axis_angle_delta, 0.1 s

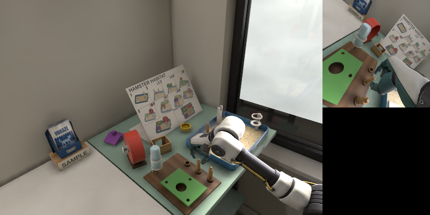R 530 -314 83, 6 -2 -100, 97 -24 6, 15, tips 15 26 124, 15 68 125, 6 44 74, -10 40 66, -22 39 59. Base. Camera 259 265 689, 52 -69 -50, -82 -56 -7

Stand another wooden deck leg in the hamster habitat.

position: 0.1 0.0 -0.2; rotation: -0.13 -0.99 -0.06 0.1; gripper: 1.0; thumb: 0.0 0.4 0.0; index: 0.0 -0.4 0.0; middle: 0.0 0.0 0.0; ring: 0.0 0.0 0.0; little: 0.0 0.0 0.0
